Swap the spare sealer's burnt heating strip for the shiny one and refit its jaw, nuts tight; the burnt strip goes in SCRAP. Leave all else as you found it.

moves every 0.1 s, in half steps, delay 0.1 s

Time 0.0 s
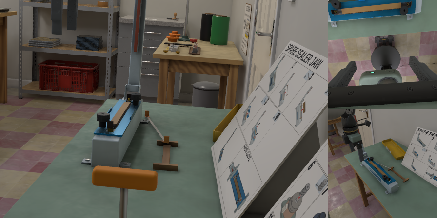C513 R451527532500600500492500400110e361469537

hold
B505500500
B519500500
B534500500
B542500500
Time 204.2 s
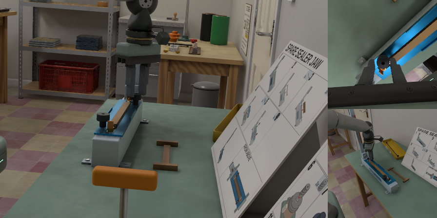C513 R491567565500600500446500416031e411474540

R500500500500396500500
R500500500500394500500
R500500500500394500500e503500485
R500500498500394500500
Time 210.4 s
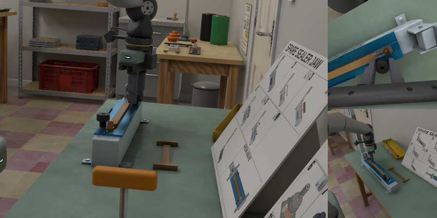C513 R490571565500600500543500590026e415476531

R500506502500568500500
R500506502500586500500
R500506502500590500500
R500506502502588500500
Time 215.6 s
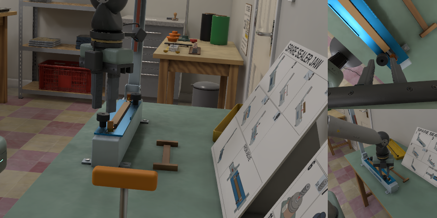C513 R477565509500600500577500436031e396470529

R498512500
R500504500500500500469
hold
hold
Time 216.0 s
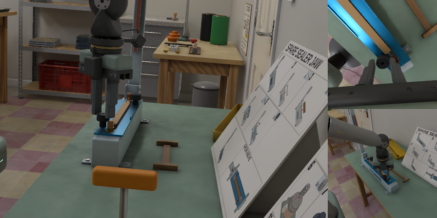C513 R476567509500600499577500436026e396471529

hold
R500500500500508500500
R500500500500548500500
R500500500500592500500
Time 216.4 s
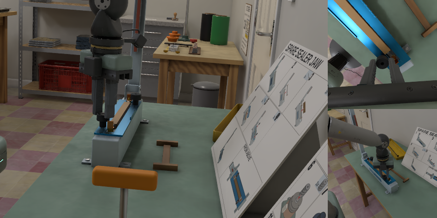C513 R476567509500600499567500425026e396471529

R500500500500612500500
R500500500500616500500
R500500500500618500500
R500500500500608498500
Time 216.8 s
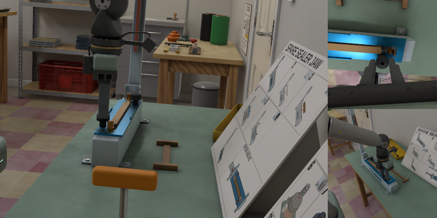C513 R476567509499600500488500401026e397471530

R500500500500568498500
R500500500500526500500
hold
hold
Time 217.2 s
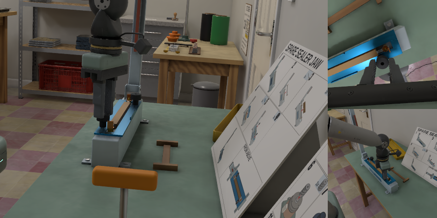C513 R476567509500600500459500409026e397471530

R500500500500502500510
R500500500500502500505
hold
hold
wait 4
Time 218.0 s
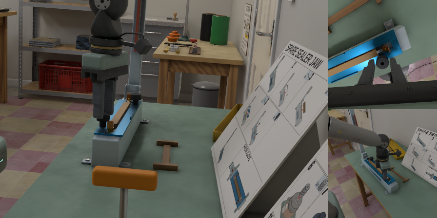C513 R476567509500600500459500409031e397471530

R500506500
R500516500
R500522500
R500520500
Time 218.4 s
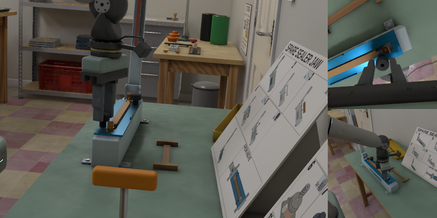C513 R476569509500600500459500409031e397471530

R500514500
hold
R500504500500500500469
hold
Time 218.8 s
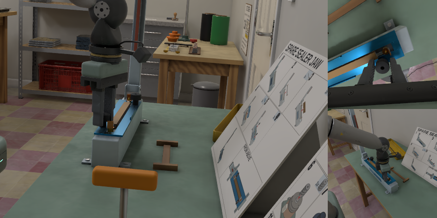C513 R477571509500600500459500409026e398471529

hold
hold
R500506500500520500500
R500506500500554500500
R500506500500578502500
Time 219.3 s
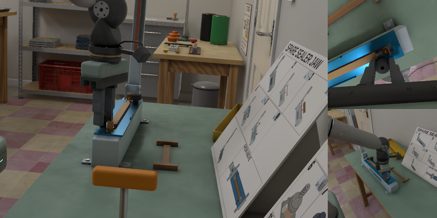C513 R477571509501600500449500414026e398471529

R500504500500586502500
R500504500500588500500
R500504500500588500500
R500504500500588500500
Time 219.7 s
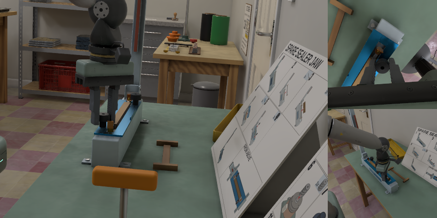C513 R476571509500600500408500460026e398471530

R500504500500588500500
R500504498500570500500
R501504496500536500500
hold
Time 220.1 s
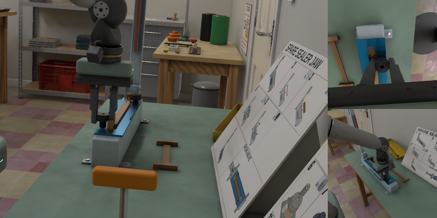C513 R477571510500600500401500512026e399471530

R499504496
hold
R500500500500500500500
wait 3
R500500498500500500510
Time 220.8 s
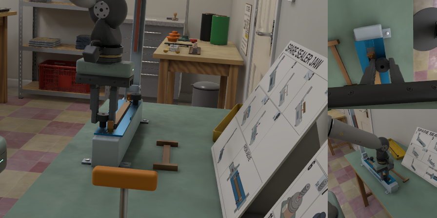C513 R477571510500600500401500514025e398471530

R500500500500500500506
hold
hold
hold
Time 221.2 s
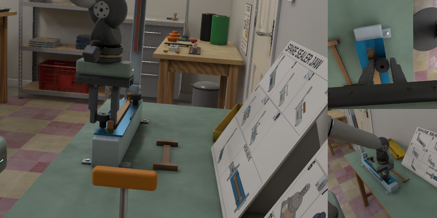C513 R477571510500600500401500514031e398471530

hold
R500490498
R499478496500494500500
R499478496498454500500
R500488498498410500500
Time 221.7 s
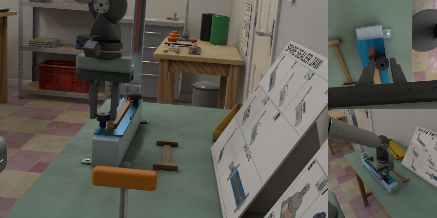C513 R476567509500600500400500500031e397471530

R500494500500390502500
R500498500500386502500
R500500500500388500500
R500502500500394500500
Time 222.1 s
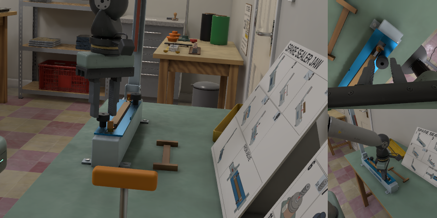C513 R476567509500600500426499432031e397471530

R500510500500434500500
R500520500500478500500
R500522500
R500518500
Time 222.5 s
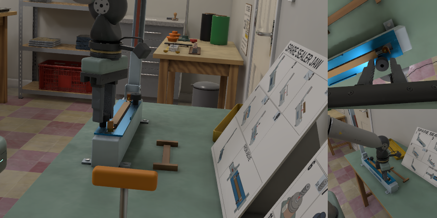C513 R476570509500600500459500409031e398471530

R500510500
R500504500500500500469
hold
hold
